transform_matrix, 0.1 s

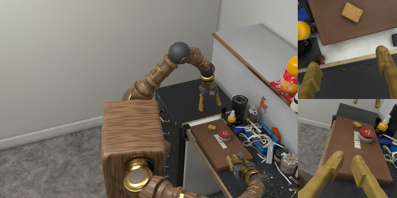R 443 -25 161, -19 92 -34, 98 20 0, 12. L 425 340 165, 11 -17 -98, -97 -25 -7, 88. Camera 21 -997 1286, 5 79 -62, 100 -8 -2
right matrix: -0.071 0.979 -0.191 0.443 0.333 0.204 0.921 -0.025 0.940 0.002 -0.340 0.161; gripper: 0.012
left matrix: 0.236 -0.965 0.113 0.425 -0.953 -0.253 -0.169 0.340 0.191 -0.068 -0.979 0.165; gripper: 0.088

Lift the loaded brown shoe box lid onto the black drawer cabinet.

right matrix: -0.072 0.979 -0.191 0.442 0.333 0.204 0.921 -0.025 0.940 0.003 -0.340 0.135
left matrix: 0.235 -0.965 0.113 0.425 -0.953 -0.252 -0.168 0.340 0.191 -0.068 -0.979 0.139
